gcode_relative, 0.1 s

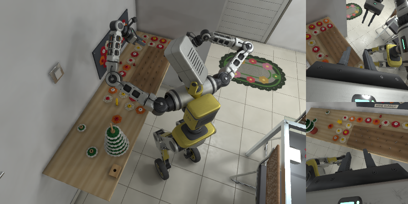R 379 -132 313, 24 66 -71, 94 -34 0, 37. L 450 130 460, -7 -70 -71, -100 9 0, 37. Base. Camera -478 576 1288, 49 -29 -82, -47 -88 3

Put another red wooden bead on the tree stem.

M100 (base) 1.2 0.0 -0.4
